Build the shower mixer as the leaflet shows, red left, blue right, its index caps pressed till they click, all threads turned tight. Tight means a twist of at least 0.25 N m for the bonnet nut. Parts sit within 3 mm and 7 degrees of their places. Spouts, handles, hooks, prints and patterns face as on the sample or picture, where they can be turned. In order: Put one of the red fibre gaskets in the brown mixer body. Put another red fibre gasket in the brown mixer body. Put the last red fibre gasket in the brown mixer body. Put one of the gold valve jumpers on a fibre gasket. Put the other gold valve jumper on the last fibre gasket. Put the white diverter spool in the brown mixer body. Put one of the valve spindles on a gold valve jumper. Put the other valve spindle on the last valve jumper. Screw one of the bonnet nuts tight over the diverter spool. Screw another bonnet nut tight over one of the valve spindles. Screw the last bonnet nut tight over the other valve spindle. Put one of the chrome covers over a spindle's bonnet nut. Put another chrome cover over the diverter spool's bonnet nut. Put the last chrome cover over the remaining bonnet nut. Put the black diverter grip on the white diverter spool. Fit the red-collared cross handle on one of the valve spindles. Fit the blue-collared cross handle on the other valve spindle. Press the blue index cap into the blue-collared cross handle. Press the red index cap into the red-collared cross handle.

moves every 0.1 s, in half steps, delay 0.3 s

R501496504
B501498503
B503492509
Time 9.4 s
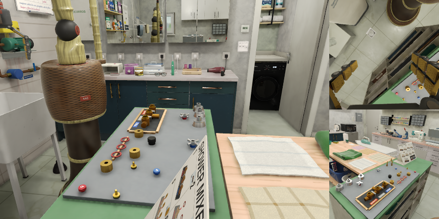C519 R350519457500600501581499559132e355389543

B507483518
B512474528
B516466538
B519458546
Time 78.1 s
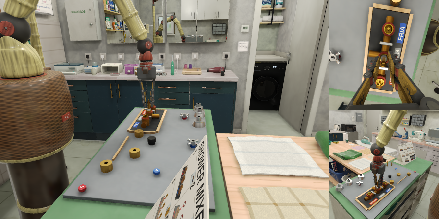C519 R477579507501599488400501494023e422421501

R517452421501492502500
R525480395502488503500
R531498390504488502500
R528508389503488501500
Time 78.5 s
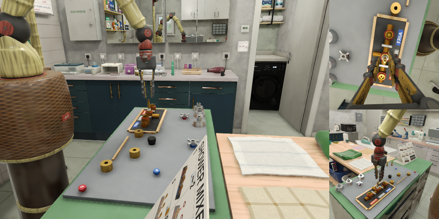C519 R478565502502599488400501492025e416412498

R526508390501488502500
R526506393500486500500
R526506393500486500500
R525508391501488502500
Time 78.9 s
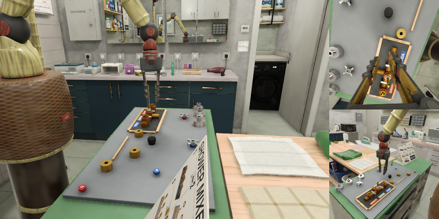C519 R485566479501600491401500484027e418412485

R526508390501488502500
R526508390502488499500
R526508390502488499500
R525508391500488500500
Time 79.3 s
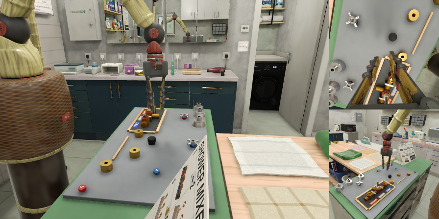C519 R490568457500600493403498475027e422416472

R527506392500488500500
R527506392502488499500
R526508393503486501500
R526508393503486501500
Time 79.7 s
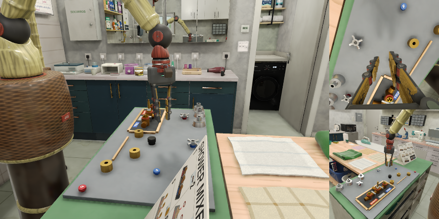C519 R497570435500600495406499466027e426422459

R526508393500488500500
R526508393500488500500
R527508394502488499500
R527508399502488499500
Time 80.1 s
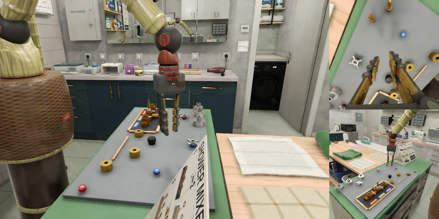C519 R503572413500600498410499457027e429431446

R524510405500488500500
R519512422499490498500
R513512439499494498500
R508510463499496498500
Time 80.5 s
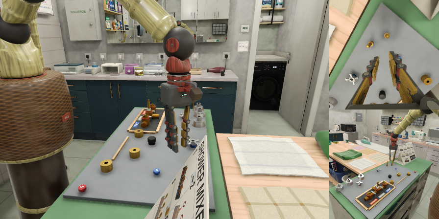C519 R509575391500600500414499449027e432443434

R503508482
R500506496
hold
hold
